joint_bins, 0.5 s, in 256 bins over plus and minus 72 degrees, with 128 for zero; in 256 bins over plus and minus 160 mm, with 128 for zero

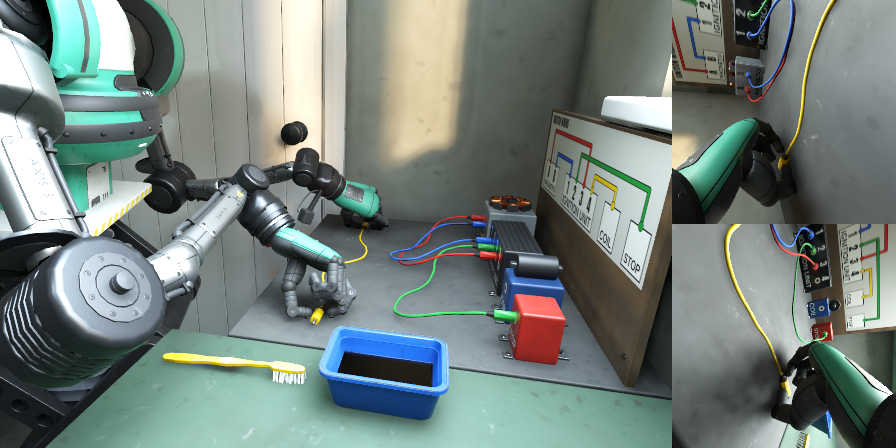R joints 32 35 -71 124 -11 -110 52, 364 -143 -1, 1 -55 -84, 100 2 1, 9, tips 17 30 106, 18 65 107, 6 43 74, -10 40 66, -22 39 59. L joints 4 17 -16 114 -19 -66 -10, 499 253 1, 25 60 -76, -93 37 -1, 10, tips 17 -29 106, 18 -64 108, 7 -43 74, -10 -40 66, -22 -39 60. Torso joints 274. Base. Camera 326 -691 329, 10 94 -32, 99 -10 1

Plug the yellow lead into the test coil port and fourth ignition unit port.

128 128 128 128 128 128 128 8 128 130 128 129 125 129 128 128 128 128 128 128 128 128 128 128 128 128 128 128 128 128 3 128 125 128 129 133 128 128 128 128 128 128 128 128 128 128 128 128 128 128
